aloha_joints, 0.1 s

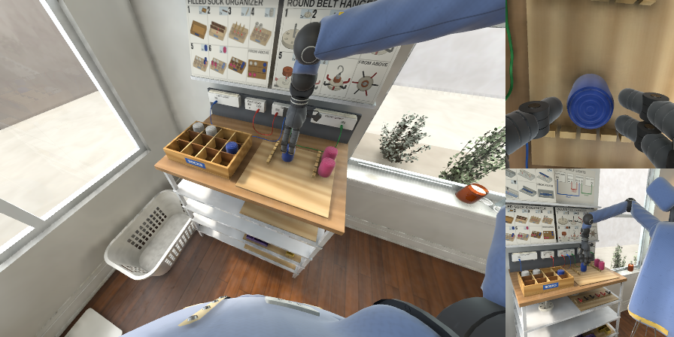R joints 122 34 -120 114 -69 19 9, 699 -163 93, 0 0 -100, -92 38 0, 56, tips 0 -40 177, 15 38 178, -15 38 178. Torso joints 571. Camera 136 -5 547, 68 0 -73, 0 -100 0
[2.137, 0.587, -2.101, 1.996, -1.206, 0.337, 0.165, 0.36, 0.000, -0.040, 0.177, 0.015, 0.038, 0.178, -0.015, 0.038, 0.178, 0.571]

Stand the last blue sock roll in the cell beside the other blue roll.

[2.129, 0.588, -2.102, 1.997, -1.203, 0.328, 0.167, 0.37, 0.000, -0.040, 0.177, 0.015, 0.039, 0.178, -0.015, 0.039, 0.178, 0.571]
